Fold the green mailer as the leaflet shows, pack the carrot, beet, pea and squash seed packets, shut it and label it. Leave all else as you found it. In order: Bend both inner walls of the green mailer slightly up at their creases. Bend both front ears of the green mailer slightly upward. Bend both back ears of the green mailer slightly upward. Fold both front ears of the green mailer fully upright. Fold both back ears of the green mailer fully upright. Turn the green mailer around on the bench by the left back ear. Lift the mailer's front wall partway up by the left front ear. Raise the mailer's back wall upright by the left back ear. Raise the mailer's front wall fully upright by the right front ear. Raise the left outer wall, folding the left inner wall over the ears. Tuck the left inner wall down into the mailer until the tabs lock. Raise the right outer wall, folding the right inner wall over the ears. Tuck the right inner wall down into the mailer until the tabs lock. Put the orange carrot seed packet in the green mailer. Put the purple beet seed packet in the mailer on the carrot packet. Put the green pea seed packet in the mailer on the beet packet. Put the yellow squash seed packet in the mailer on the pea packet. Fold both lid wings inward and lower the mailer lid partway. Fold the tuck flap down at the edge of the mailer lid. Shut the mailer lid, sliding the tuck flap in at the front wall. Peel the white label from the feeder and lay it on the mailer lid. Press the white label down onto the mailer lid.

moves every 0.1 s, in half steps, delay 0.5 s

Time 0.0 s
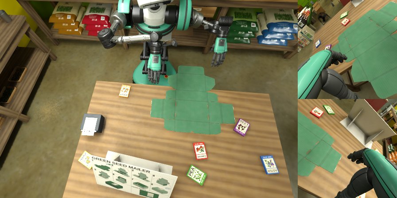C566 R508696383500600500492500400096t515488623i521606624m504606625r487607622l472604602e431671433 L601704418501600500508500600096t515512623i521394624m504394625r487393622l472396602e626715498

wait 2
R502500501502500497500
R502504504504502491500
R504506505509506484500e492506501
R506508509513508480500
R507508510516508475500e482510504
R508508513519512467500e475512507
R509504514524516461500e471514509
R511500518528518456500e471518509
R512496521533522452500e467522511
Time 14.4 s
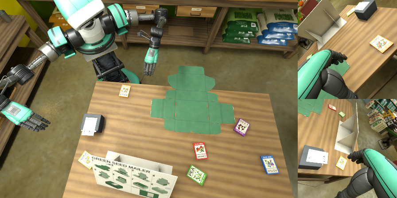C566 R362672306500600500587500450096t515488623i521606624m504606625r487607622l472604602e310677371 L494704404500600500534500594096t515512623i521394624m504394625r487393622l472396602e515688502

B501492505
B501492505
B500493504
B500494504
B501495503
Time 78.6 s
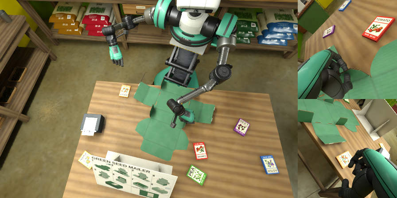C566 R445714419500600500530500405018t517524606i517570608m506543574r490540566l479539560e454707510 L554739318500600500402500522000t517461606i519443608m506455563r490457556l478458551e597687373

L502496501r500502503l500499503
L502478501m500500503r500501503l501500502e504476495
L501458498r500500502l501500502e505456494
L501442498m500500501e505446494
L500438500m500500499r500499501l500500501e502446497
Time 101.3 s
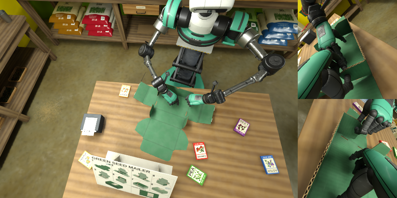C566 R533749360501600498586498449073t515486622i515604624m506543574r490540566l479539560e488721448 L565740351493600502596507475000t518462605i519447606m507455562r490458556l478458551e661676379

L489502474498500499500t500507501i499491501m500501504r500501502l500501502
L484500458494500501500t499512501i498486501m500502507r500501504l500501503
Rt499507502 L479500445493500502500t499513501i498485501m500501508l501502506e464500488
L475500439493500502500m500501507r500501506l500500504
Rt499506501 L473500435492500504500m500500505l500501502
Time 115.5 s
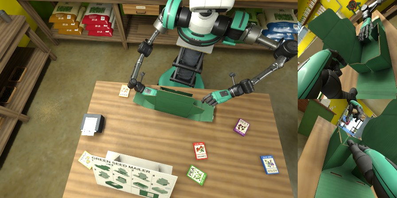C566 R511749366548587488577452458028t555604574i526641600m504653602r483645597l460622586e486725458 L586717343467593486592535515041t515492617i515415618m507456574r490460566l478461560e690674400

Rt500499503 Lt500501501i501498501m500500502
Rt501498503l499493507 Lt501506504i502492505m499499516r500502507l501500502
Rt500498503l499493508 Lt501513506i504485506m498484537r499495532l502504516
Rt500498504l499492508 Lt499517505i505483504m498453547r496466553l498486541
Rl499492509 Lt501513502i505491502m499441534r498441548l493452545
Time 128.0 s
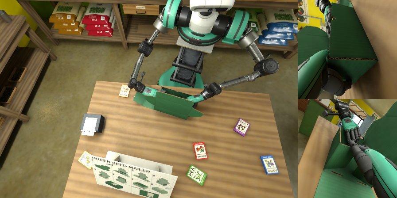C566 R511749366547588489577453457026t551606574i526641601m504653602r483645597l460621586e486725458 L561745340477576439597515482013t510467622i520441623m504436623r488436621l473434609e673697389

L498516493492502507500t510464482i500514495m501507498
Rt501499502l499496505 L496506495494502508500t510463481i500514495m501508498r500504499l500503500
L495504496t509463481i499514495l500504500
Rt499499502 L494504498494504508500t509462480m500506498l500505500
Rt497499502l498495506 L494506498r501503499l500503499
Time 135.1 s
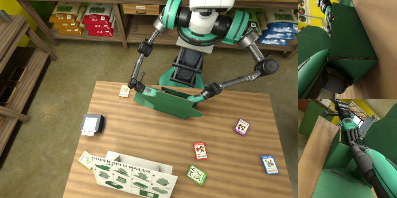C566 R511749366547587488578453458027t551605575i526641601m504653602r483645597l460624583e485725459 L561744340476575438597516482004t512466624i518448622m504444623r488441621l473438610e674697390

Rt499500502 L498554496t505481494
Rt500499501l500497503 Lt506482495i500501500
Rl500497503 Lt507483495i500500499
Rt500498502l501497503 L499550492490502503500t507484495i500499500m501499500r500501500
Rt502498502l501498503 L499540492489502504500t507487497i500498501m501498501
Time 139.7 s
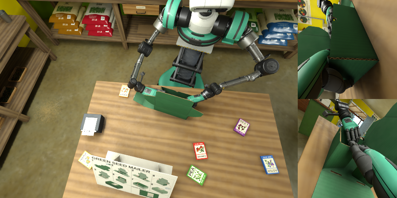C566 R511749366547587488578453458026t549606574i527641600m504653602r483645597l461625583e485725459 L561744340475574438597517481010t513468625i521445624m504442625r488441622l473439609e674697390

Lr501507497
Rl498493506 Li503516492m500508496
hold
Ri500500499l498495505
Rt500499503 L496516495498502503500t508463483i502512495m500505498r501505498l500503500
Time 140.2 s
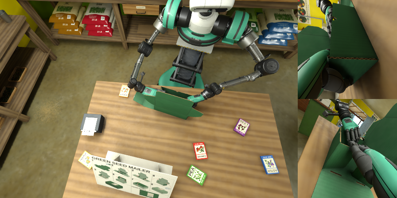C566 R511749366547587488578453458027t549606574i527641600m504653602r483645597l460623586e486725459 L561744340476574438597516481004t513465624i519448623m504445624r487441622l473438609e674697390

L496528495496502502500t507469486i502508496m500504498r500504499l500502500
Ri500504495l499496504 L498538496497502500500t506473489i502506498m500502499r500503499
Rt500498502 L498550496498502499500t505475491i501505498r500502499
Rt502498502 L498554496t505478492i500504499m500502499
Rl500497504 Lt505479493i500503499
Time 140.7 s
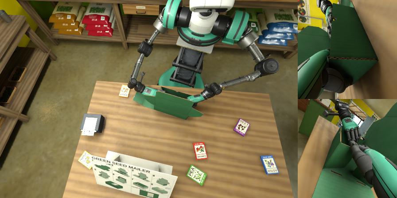C566 R511749366547587488578453458025t549606574i526639602m504653602r483645597l460621587e486725458 L561744340476574438597516481004t512466624i518449623m504445624r487442621l473438609e674697390

Rt504497503 Lt506480494i500502499m500501500
Rl500497504 Lt507481494r500501500
Lt507482495
R500528500t502498502 L498540493490502500500t507485496i499500500m500500499
R500522500 L496526492488502496500t507487497i500499501m500499500
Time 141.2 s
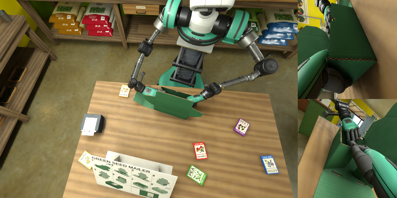C566 R511749366547587489577453458026t549606574i526640601m504653602r483645597l460621586e486725458 L561745340477576439597514481004t510466624i521448623m504445624r487441621l472439609e673697389

R500520500 L496514492488502496500t507488497
R500520500t501499501 L493500492488502496500t507489497i500499500
L493498492490500497500t506490498
Rt500500501 L494498495493500500500t504491498
Lt501491498
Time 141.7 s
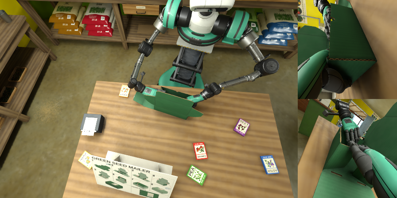C566 R511749366547588489577453457027t550605575i526641601m504653602r483645597l460623585e486725458 L561745341479577440597512481005t509466624i520448624m504444624r487441622l472439609e673696389

Rt499500501 Lt500492498
Rt498500500 Lt499491497
Rt499500500l499496504 Lt500479492i500507497m500504498r501503499
Rt499500500 Lt503465484i499514494m500508497r501505498l500501500
Rt498501500l499497503 L494502498t505457476i499519491m500511495r501506498l500502499
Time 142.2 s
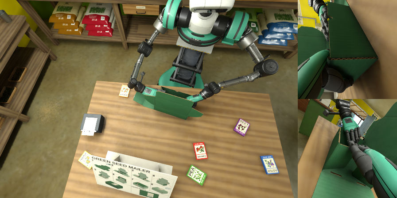C566 R511749366547588489578453457027t552605575i526641601m504653602r483645597l460622586e485725459 L561744340482575436598507480007t514466625i520445624m504443625r487441622l473440609e672697388

hold
Rl499498502 Lm501510495
Rt499500501 Lt505458476
Rt500499501
Rt501499501
Rt501499501
Rt500499501 L494512501t502465482i499513494m500508496l501501500
L494524501t501469486i499511495m500507497r500505498
L496534499t500472488i499509496m500506497r500504498
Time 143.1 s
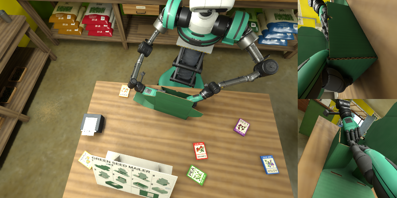C566 R511749366547588489578453457026t551606574i526641601m504653602r483645597l460622586e485725458 L561744340482575436598507480003t512464624i521447624m504444624r488442622l473440609e672697388

Rt499500501 L496546499t506474489i499508496m501504498r500503499l499500500
L497548498t507475490i499507497
Rt499500501l499498503 Lt507476491i500506498m500503499r501502499
Lt507477492i500505498
hold
Rl500496505 Lt508478493r500501500
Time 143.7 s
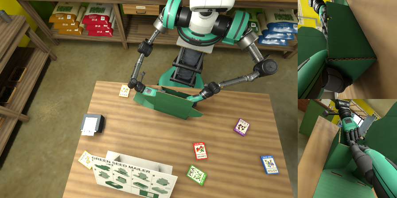C566 R511749366547588490577454457027t550605574i526641601m504653602r483645597l460622585e486725458 L561745340482575436598508481004t510465624i521448623m504445624r487442621l474440609e672697388

L496544495
Rl501495506 Lm501502499
Rl501494506 Lt508477492r500502499
R498524499 L498534493494508505500t509475491i500506498m500503499
R498526499l500496503 L500522493494516511500m500503499
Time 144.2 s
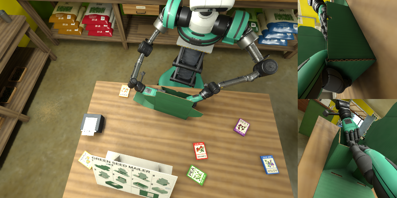C566 R511748366547588489577453457026t550606574i526641600m504653602r483645597l459624583e486725458 L561745340482576438598507481004t509465624i521448623m504445624r488442621l472440609e671697388

L502510491496520515500t509474491
Rl500497504 L503500490497522518500
Rt500499502l499497503 L503500490496518515500
Rt500499503 L500502493t504474490i499506497
Rl498497504 Lt502475490i499508496m500504498l500501500
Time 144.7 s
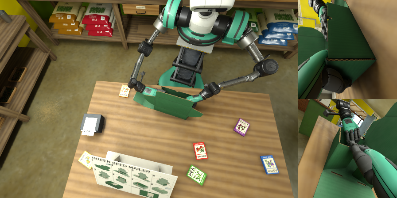C566 R511749366547588489577453457026t549606574i526641600m504653602r483645597l460621586e485725458 L561745340480577439597508478004t509467624i521449623m504446624r488443621l472440609e671696388

R502522501t501498503l498497503
Rt502497503l498497504 L498506499t501477491i499507497
Rt503497502l498497503 L498516499t500479492i499506497m500503498l501501500
Rl498497503 L498528499t499481493i499505498
Rt504497502l498498503 L500538500t499482494m500502499r500501500
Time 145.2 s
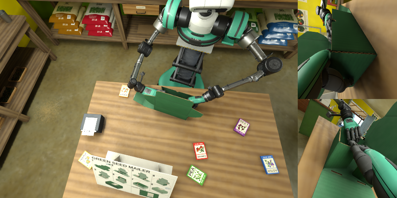C566 R511749366547588490577453457026t550606574i526641600m504653602r483645597l461622586e485725458 L561744339470576442594514469005t514466625i521447624m504445624r488442621l472440609e673691387

Rl498498503 L500550500t503481494i500503499m500501500
Rt503498502l498498503 L501552498t504482494l499500500
Rl499498503 Li500502499
Rl499496504 L501552498492506504500
Rt500499501 Lt504482495l500501500
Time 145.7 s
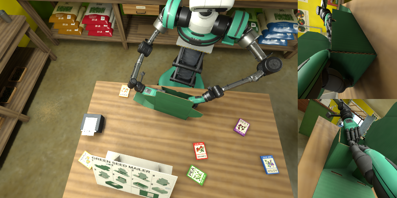C566 R511749366547588490577453457027t550605574i526641600m504653602r483645597l460622586e485725458 L561744339469575442594515469005t513467625i521448624m504445624r488443621l473440609e673691387

Rt499500501l500495505 Lt504483495
hold
Rl500496505
Rt501500500l500497503
Rl500496504 Lt505484495i500501500m500500499
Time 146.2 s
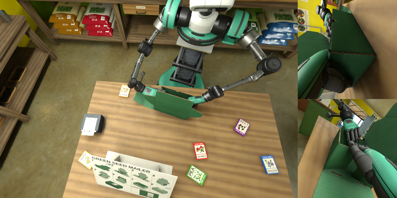C566 R511748366547588489577453457028t552604575i526641600m504653602r483645597l459625583e486725458 L561744340469576443594515470006t512467625i521448623m504445624r488443621l472440609e673691387

R500528497507498500500t501500499l500497503 L500544497490502503500t505485496i500500501m500499500e502512504
R499528494503498502500l500496504 L500536497490498500500t504487496i500499500e504516505
R500526493500500503500t499500500l499497502 L498528499488496499500t504488497e504522508
R499524494499500504500t498501500 L497518498488492499500t505489497r500500501e504526511
R496524495499500504500l499498501 L496508499488490499500
R496522495498500503500t498500502l499499499 L496500499488490499500t505490498i500500501r500501500
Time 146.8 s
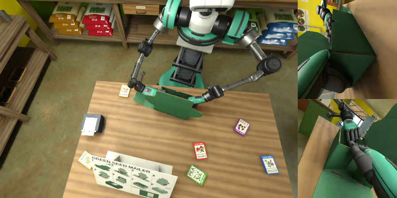C566 R511748366547588488577453458027t551605575i526641600m504653602r483645597l460623585e485725458 L561744340469577444594516470006t511467625i521448623m504445624r488443621l472440609e673691387

R498522496500502503500t499499503l499500498 L497498498490494500500r500502499
R500520500t501498503l499501496 Lt503491498r500503499
Rt501497503l499502495 Lt502491498
Rt501497504l499502495 Lt500491498r500502499
R502518501t502497504l500501496 L497502500r500502499
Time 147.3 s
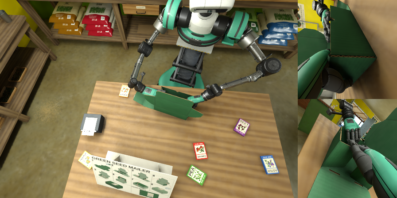C566 R510749364544588483579453462026t551607572i526641600m504653602r483645597l460621588e485726459 L561744340476577440596511476006t511467625i521446624m504444624r488442622l472440609e673693387

Rt500498505l500500501
Rt499498505i500500499l501500501
Rt499497506l501500502 Lt499491497
Rt500496506
Rt501495506i501504495l500500502
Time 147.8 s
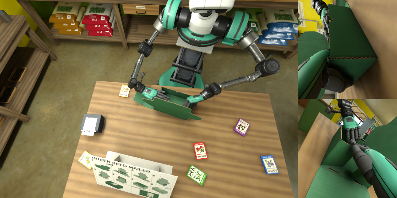C566 R510749364544588482579452461025t551607571i526641600m504653602r483645597l459622584e486726459 L561744339478574437597509478007t513467625i521446625m504443624r487442622l473440609e673694388

R500518503503500502500t501495506l500500501
R501520506506500502500t499496507
R502522507507500500500t500497506l500499501
R502524507510500500500
R502524507t498499504
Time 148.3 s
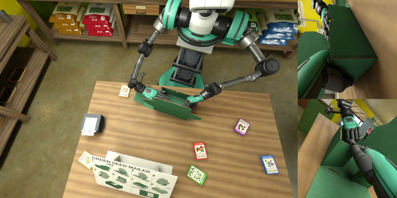C566 R510749364544588482579452461025t552606573i526639603m504653602r483645597l460622585e486726459 L561744339478574437597509478007t513467625i521446625m504443624r487442622l473440609e673694388

Rt499498503
Rt501498502l499501498
Rt500497503
Rt502498503
R500522503504500501500t501498503l499501498
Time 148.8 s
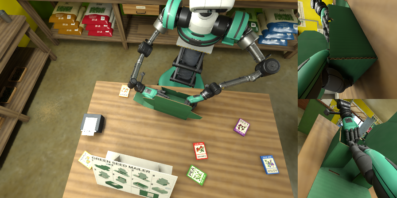C566 R511748365546588486578453460028t551604576i527640601m504653602r483645597l461622586e485725458 L561744339478574437597509478007t512467625i521446625m504443624r487442622l473440609e673694388

R500522503507500500500t501499502l499501497
R502520504510500500500t502497502l499501497
R502520504510500500500t504497502l499501497
Rl498501496
Rl498502495
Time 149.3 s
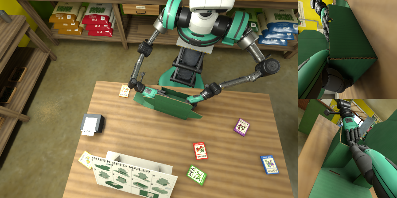C566 R511749365546588486578453459027t550605575i527641601m504653602r483645597l461622586e485725459 L561744339478574437597509478007t512467625i521446625m504443624r487442622l473440609e673694388

Rt502498502l498502495
Rt501498502l499503495
Rt501499502l500500498
Rt500499502
R501516506503500500500l501499501
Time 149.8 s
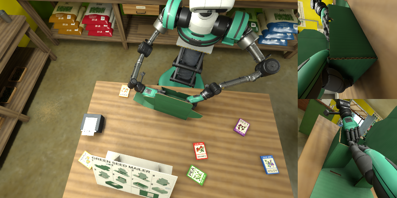C566 R511749365546588489578454458027t551604575i527641601m504653602r483645597l460623585e485725458 L561744339478574437597510478007t512467625i521446625m504443624r487442622l473440609e673694388

R503516510504500501500l501499502
R503516510506498499500t499499502l501499503
R503516510506498499500l500498504
Rt501498503l500498504
hold
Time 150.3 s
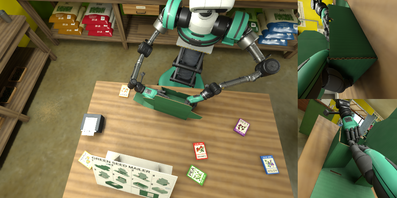C566 R511749365546588490578454457027t552605574i527641601m504653602r483645597l459625579e485725458 L561744339478574437597509478007t512467625i521446625m504443624r487442622l473440609e673694388

Rl500498503
Rl500498503
Rl500498503 Lt500490497
R500516503l500498503 Lt500484495i500503498m500502499r501503499l501501500
Rl500498503 Lt501478492i500506497m500503498r501504498
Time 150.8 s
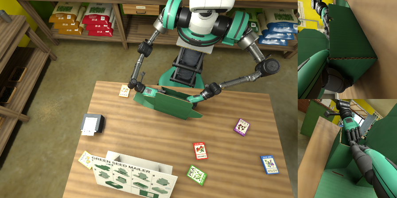C566 R511749367547588492577454456026t549606574i527641601m504653602r483645597l460624581e485725458 L561744339478574437597509478007t512467625i521446625m504443624r487442622l473440609e673694388

Rl500498503
Rl500498503 Lm501503499
L497512500499500502500l500502499
Rl499499501 L497524500499500504500
L498536499501500506500m500503499
Rt501499502 L500546500t506478492r500502499l500501500
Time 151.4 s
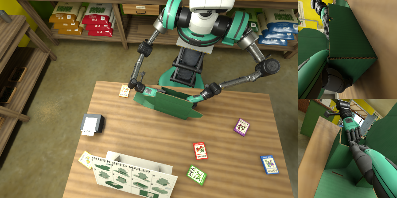C566 R511749367547588492578454457027t549605575i527641600m504653602r483645597l460622585e485725458 L561744339478574437597509478005t512466625i521447624m504444624r488442622l473440610e673694388

Rl500501500 L501546498
Rt502498501 L500544497498502503500t508478493
hold
Lr500501500
Rt504498502 L501542496
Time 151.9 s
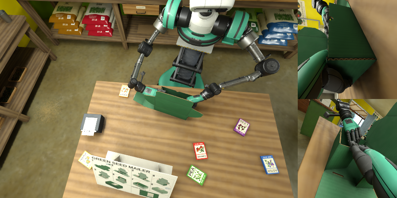C566 R511749367547588492578454457026t549606575i527641600m504653602r483645597l460622586e485725458 L561745340477575438597512479004t509466624i521448623m505445624r488443621l473440609e673695388

Rt503499502
Lr500502499
hold
hold
Rt501498501l501498501 L501534496t507483495r500501500
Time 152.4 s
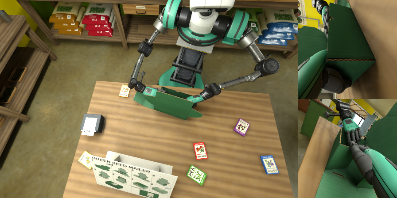C566 R512749367547588492578454457027t548605574i527641600m504653602r483645597l460623585e485725458 L561745340478576439597512480004t508466624i521449623m505445624r487442621l473440609e672695388

Rt502498501 L501528496t502494499i500501500m500501500l500501500
Rt503498502l500499500 L499516494t500501500i500499500m500499500r500499500l500499500
Rl500499501 L499504494t500501500i500498500m500498500l500498500
L501492496t501501500i500497500m500497500r500497500l500497500
R499512502l500499501 L501484496495502504500t500498500i500499500m500499500r500499500l500499500
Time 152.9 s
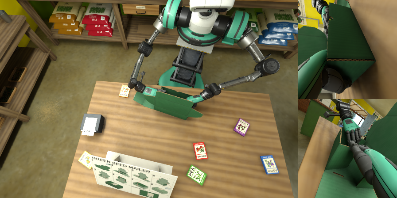C566 R511749367547588492578454457026t550606574i527641600m504653602r483645597l460623585e485725458 L561745340478576439597512480004t508466624i521449623m505445624r487442621l473440609e672695388

R498494503502502501500t502497502l499499501 L500486497506502495500t500501499i500498500m500497500r500497500l500497500
R493472502500502503500 L500494500520502487500t503507499i500490501m500491500r500492500l500492500
R480444503492506504500t503498501l499501500 L500500503528504483500t506512500i500483502m500485501r500489500l500490500
R469424505485512506500t503500499 L499500504531506481500t506515500i500478502m500483501r500484500l500487500
R457422511485516506500t501501499l500502499 L500500507533506482500t504515500i500480501m500482501r501487501l500483500
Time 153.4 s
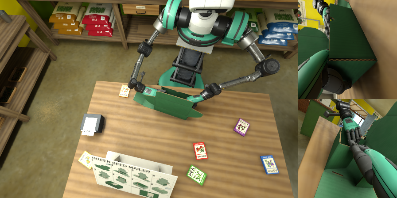C566 R511749367547588492578454457027t552606574i527641600m504653602r483645597l461622586e485725459 L561744340477575439597512478009t507469625i521446623m504443624r487441621l473438609e673695388

R447430518492520504500t501501499 L500500507533504482500r500487500
R436450530504524501500 L499502504531504481500t501506500l500493499
R430468540515528496500l500501498 L498502503531504481500l500498499
R425480547522530494500t501500499 L498504506531504481500i500499500e457492481
R424484548523530492500 L500504507530504483500l500499500
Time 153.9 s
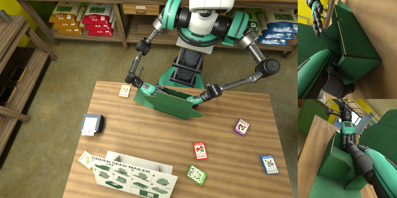C566 R506736367543589483576455454029t555603576i527641600m504653602r483645597l460622586e482724462 L561743341485589457597505477039t513481624i521427625m504427625r487426621l472425610e669690384

R431486543522526494500l500501499 L499508504526504485500
R444490536518522496500t499500500e477476538 L498514503521502488500
R467494521511514498500 L499518502513500492500
Rl500501498 L499520502
L499520502
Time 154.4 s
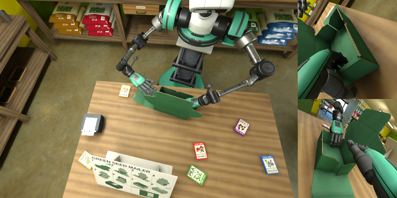C566 R488726376539590482562459433028t556604574i527641600m504653602r483645597l460622586e474720473 L562744344500599485596496473057t514490624i521418625m504417625r487416621l472415609e659688379

L502524501
Rl500501499 L502524501
Li500497501m499498501
Lm499497501
R498502499l499502498 Li500495501
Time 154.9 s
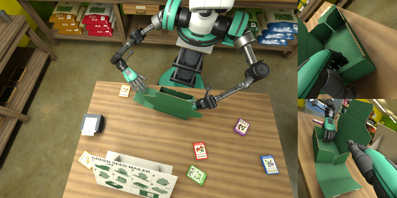C566 R478724383540591486551465421028t555604574i527641600m504653602r483645597l460623585e470716481 L561747345506600498595494471056t514490624i521418625m504418625r487416621l472414609e652689377

Ri500503496 Lm499496501
Rt511492505i499498502m500498503 Li500494501
Rt523467520i497487512m500488511r501495506l501500500 L503524500i500493501m500495501
Rt515437538i496478517m500471519r502484514l504495506
Rt481414545i496471519m500464519r503477518l507489511 Li500492501
Rt442413531i497478512m500466512r503476516l509488512
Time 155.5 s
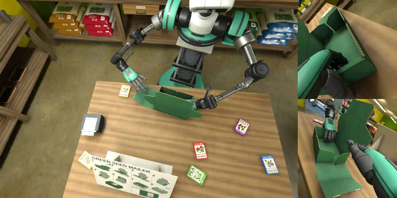C566 R478724383540591486551465422028t555604574i527641600m504653602r483645597l460623585e470716481 L561747345504600499596496471055t514490624i521420625m504419625r487416621l472414609e652690377

Rt444442514r503483509l508488510 Li500492500m500496501
Rt464469499r502484506 Li500491500m500496501
Rt486489497l502495504
R502500494500502500500t495502500i500497501m500496500r500491502l501497502 Li500490500
R521498478495514506500t498508501i500492501m500491500r500493501l501496502
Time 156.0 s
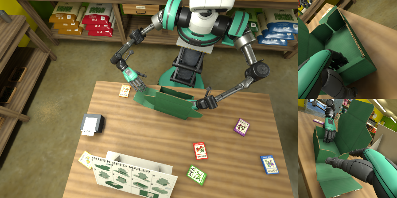C566 R478724383540591486551465422068t565533618i522612621m504621622r485626613l465615595e470716481 L561747345504600499596496471056t514490624i521420625m504417625r487416621l472414609e652690377

R544494461489528514500t500508502i500497501m500499500r500494500l501497502 Li500489500
R563492449484540518500t500521502i500492502m500495501r500494500l500496502
R570490442480546520500t500501500i500496500m500496500l500501500 L502524501
R562490436481540519500i500496500m500496500r500496500l500499501 Li499489500
R543488435485532514500m500496499 Li499488501m500497502
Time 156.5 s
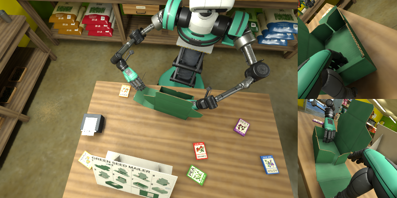C566 R480723381538591483549465420094t515493624i521602625m504603625r487604621l472602603e470716482 L561747345504600499596496471057t514490624i521419625m504417625r487416621l472414609e652690377

R515494436491518508500t500511500i500497501m500497500l500496502
R491498441t500499500i500500499m500499500l500499501
R480502443t500507500i500496500m500498500l500499500 Li500488499m500498501
R479502447498502499500t500492499i500502499m499500500
R485502466t500495499l500501500 Li500487499
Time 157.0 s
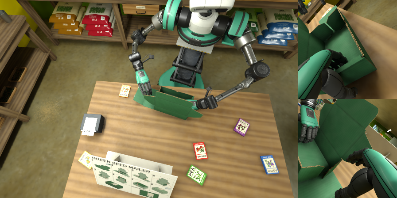C566 R494721368515592463528460413082t515500625i521596626m504598626r487598621l472600605e472719484 L561747345504600499596496471057t514490624i521419625m504416625r487416621l472414609e652690377

R494502488t500497499i500499500m500497500r499497500l500492503 Lm500499501
R507498510t500506500i500492500m500495500r499495500 Li500494499
R514496525501502498500t500511500i500489500m500493500r499492500l500489503
R494506535509508492500t500511500i500489500m500489500r500489500l500489501 Li500496499
R466518542515514484500t500510500i500489500m500488500r500488500l500487500 Li500498500m501499501
